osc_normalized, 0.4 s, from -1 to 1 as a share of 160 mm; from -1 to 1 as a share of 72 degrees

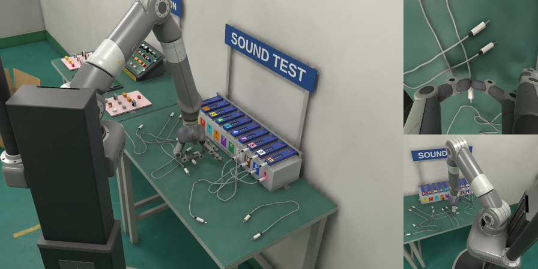R 407 -294 835, 2 -4 -100, 35 -94 4, 0, tips 0 -12 157, 30 113 166, 0 11 159, -30 111 168. Base. Camera -973 -443 1912, 82 7 -57, 9 -100 1

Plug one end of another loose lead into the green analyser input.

[0.001, 0.001, 0.049, 0.000, 0.000, 0.000, 0.99, 0.000, 0.000, 0.000, 0.000, 0.000, 0.000, 0.000, 0.000, 0.000, 0.000, 0.000, 0.000, 0.000, 0.000, 0.000]
